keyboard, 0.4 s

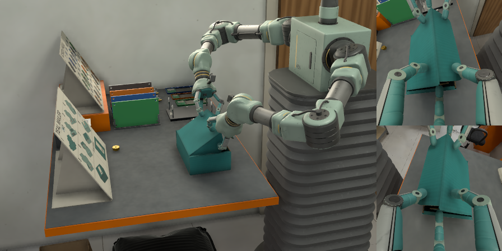R 51 756 1797, 9 68 -72, -99 16 3, 55, tips 0 -36 146, 29 17 146, -31 18 146. L 91 756 1621, -24 69 69, 88 -15 46, 56, tips 0 37 146, 30 -17 146, -32 -18 146. Base. Camera 887, -1 40 91, 100 3 0

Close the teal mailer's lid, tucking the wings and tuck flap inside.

R> a4 f13 s2 k2 e6 j1 thumb 0 -1 1 index 1 0 0 L> a4 f12 w1 i1 q6 j2 z2 index 1 -1 0 middle -2 -1 1
